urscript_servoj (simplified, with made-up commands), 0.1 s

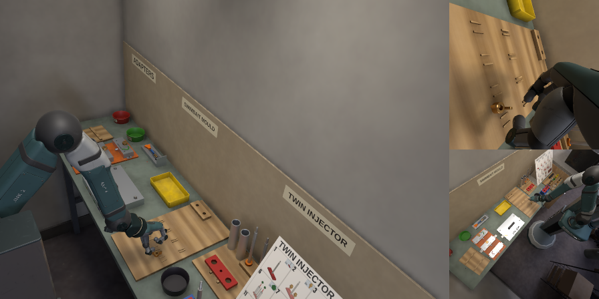R joints 93 34 133 -29 -34, 28 -466 57, -34 -14 -93, 39 -92 0, 15, tips 18 26 106, 17 68 108, 6 44 74. Torso joints 628. Base. Camera -711 -75 1069, 63 -53 -57, -58 -81 12
servoj([1.6254, 0.5907, 2.3175, -0.5002, -0.5853])
rq_move(216)
set_thumb([0.018, 0.026, 0.106])
set_index([0.017, 0.068, 0.108])
set_middle([0.006, 0.044, 0.074])
set_torso([0.628])
set_base([0.000, 0.000, 0.0000])

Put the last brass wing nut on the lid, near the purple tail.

servoj([1.6146, 0.6721, 2.2958, -0.5591, -0.5896])
rq_move(217)
set_thumb([0.017, 0.026, 0.106])
set_index([0.018, 0.067, 0.108])
set_base([0.000, 0.000, 0.0004])
